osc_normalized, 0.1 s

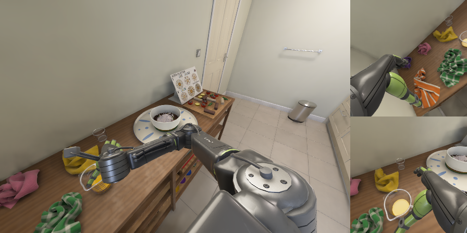R 477 13 188, 37 53 -77, 82 -57 0, 96, tips 15 -36 106, 21 130 107, 4 131 108, -13 130 104, -31 125 83. L 292 440 468, 0 0 -100, -100 0 0, 96, tips 15 12 123, 21 -106 124, 4 -106 125, -13 -107 122, -28 -104 102. Base. Head -40 37. Camera 88 -54 614, 61 -51 -60, -64 -77 0

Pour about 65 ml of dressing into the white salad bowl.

[0.000, -0.001, -0.061, 0.000, 0.000, 0.000, -1.00, 0.000, 0.000, 0.000, 0.000, 0.000, 0.000, 0.000, 0.000, 0.000, 0.000, 0.000, 0.000, 0.000, 0.000, 0.000, 0.000, 0.000, 0.000, 0.000, 0.000, 0.000, -1.00, 0.000, 0.000, 0.000, 0.000, 0.000, 0.000, 0.000, 0.000, 0.000, 0.000, 0.000, 0.000, 0.000, 0.000, 0.000, 0.000, 0.000, 0.000, 0.000, 0.000]
